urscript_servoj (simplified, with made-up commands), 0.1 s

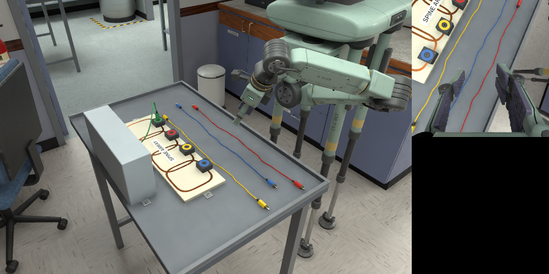R joints -87 109 58 118 37 90 25, 542 19 1001, -3 -44 -90, -94 -30 18, 54. Torso joints 545. Base. Camera 1191 581 1531, -54 -61 -59, -74 67 -2
servoj([-1.5104, 1.9018, 1.0111, 2.0562, 0.6380, 1.5698, 0.4418])
rq_move(139)
set_torso([0.545])
set_base([0.000, 0.000, 0.0000])

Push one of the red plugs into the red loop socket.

servoj([-1.5676, 1.9008, 0.9861, 2.0497, 0.7250, 1.7099, 0.5601])
